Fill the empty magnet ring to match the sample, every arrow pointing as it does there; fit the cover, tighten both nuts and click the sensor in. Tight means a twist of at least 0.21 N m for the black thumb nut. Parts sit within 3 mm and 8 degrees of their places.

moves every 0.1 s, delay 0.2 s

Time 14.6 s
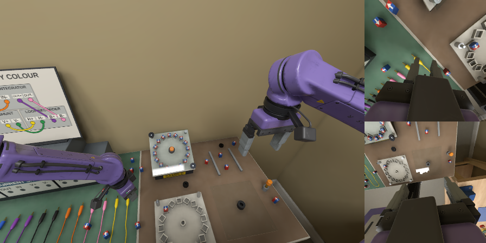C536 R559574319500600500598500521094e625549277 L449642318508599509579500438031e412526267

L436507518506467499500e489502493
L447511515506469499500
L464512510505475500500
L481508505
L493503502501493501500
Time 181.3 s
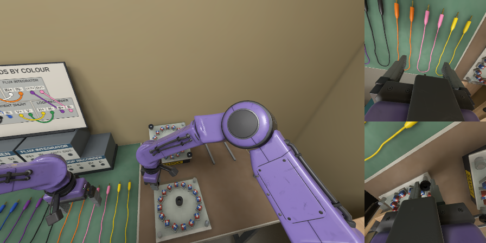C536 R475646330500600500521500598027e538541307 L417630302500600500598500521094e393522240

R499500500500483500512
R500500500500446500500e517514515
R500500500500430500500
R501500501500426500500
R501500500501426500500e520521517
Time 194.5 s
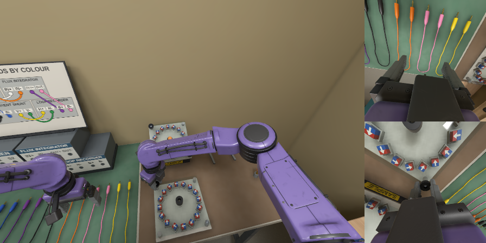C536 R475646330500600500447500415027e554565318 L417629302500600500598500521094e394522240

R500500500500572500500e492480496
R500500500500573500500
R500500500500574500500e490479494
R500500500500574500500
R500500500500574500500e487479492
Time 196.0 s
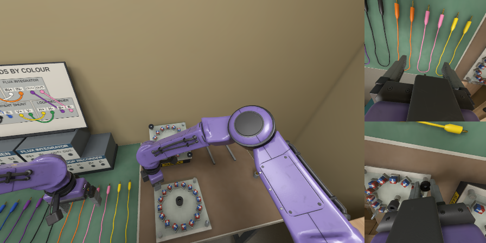C536 R475647330500600500445500583027e545548312 L417630302500600500598500521094e394522240

R501500500500519500500
R501500500500526500500e496493496
R500500500500526500500
R500500500500518500500
hold
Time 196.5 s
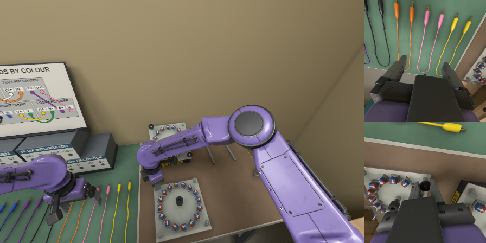C536 R475647330500600500454500589027e544547311 L417630302500600500598500521094e394522240

hold
hold
hold
hold
hold
hold
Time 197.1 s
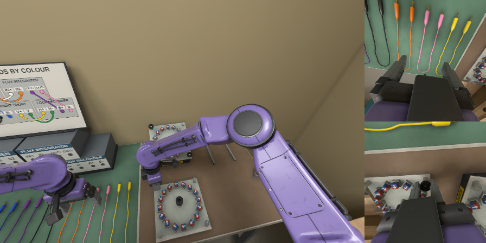C536 R475647330500600500468500595027e543546311 L417630302500600500598500521094e394522240

hold
R501500500500501500512
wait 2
R500500500
R500495500
R500486500
R500472500
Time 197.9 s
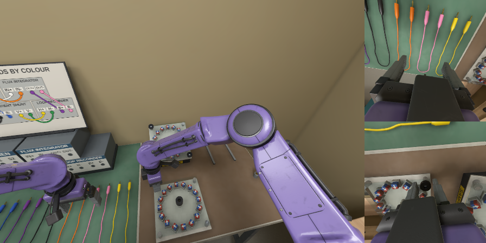C536 R475647330500600500468500595039e543546311 L417630302500600500598500521094e394522240

R500459499
R500448499500500500504e513475491
R500441499e514474490
R500443500e514477490
R500451500
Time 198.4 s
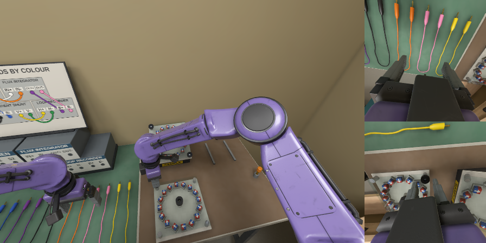C536 R475638330500600500469500595039e546540309 L417630302500600500598500521094e394522240

R500466500
hold
R500493500
hold
hold
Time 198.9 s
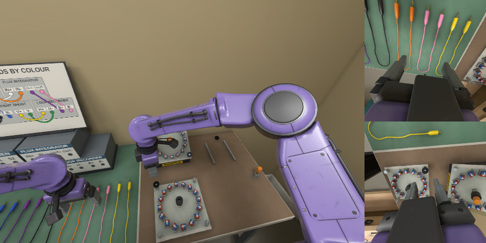C536 R475617330499600501469499595043e550532305 L417629302500600500598500521094e394522240

B501500500
B510500500
B525500500
B540500500
B549500499
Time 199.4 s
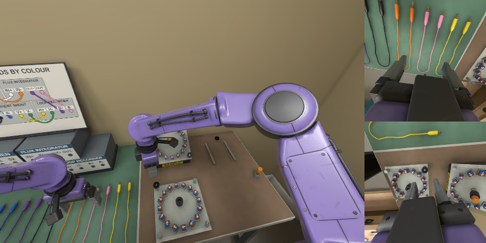C536 R475617330500600501469499595043e550532306 L417629303500600501598500521094e393522241

B549500499
B541500499
B524500500
hold
hold
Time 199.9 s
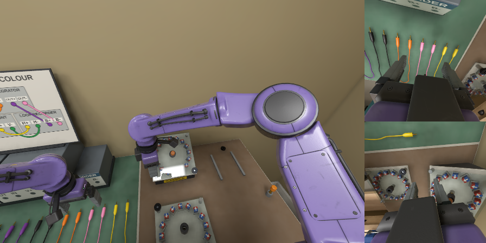C537 R475618329500600499469501595043e551532301 L417630301500600500598500521094e394522236

hold
hold
hold
hold
hold
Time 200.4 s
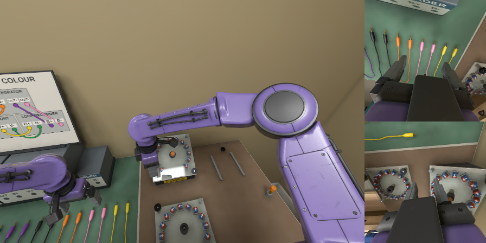C536 R475617330500600500469500595043e550532306 L417629302500600501598500521094e393522241

hold
R515503501500505500500
R530508507500510500500
R548514512500514500500
R558515514500516500500
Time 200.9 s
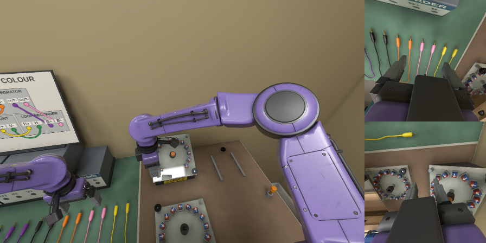C536 R477618330500600500471500596043e550532306 L417629302500600501598500521094e394522241

R564517513500517500500e546496499
R566517513500518500500e547498498
R566518514500519500500e546500496
R565518515500520500500e543500494
R564518518499520500500e540503493
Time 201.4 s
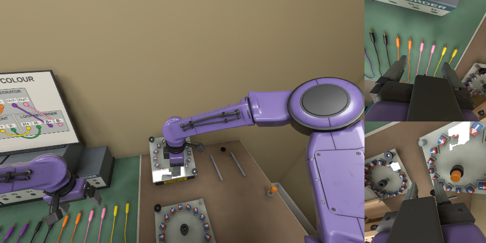C536 R501624336499600501494499600043e566529305 L417629302500600500598500521094e393522240

R563517521500520499500e536506494
R561517527500521499500
R558517533500521499500
R553517540500521500500
R549517545500520500500
